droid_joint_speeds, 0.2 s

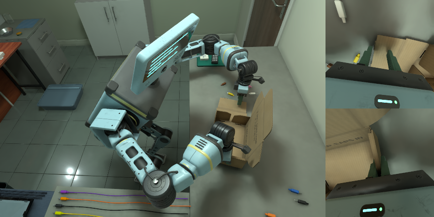R joints 139 41 -94 105 -93 85 63, 568 -180 53, 25 1 -97, 3 -100 0, 8. L joints 131 42 -87 92 -84 91 53, 578 212 37, 2 -10 -100, 2 -99 10, 42. Torso joints 251. Base. Camera 503 -645 927, -28 59 -76, 94 33 -9

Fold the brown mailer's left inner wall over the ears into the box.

[0.01, 0.00, 0.00, 0.00, 0.00, 0.01, 0.00, 1.00, -0.05, 0.02, -0.16, -0.03, 0.01, -0.15, -0.07, 0.62, -0.003, 0.000, 0.000, 0.00]
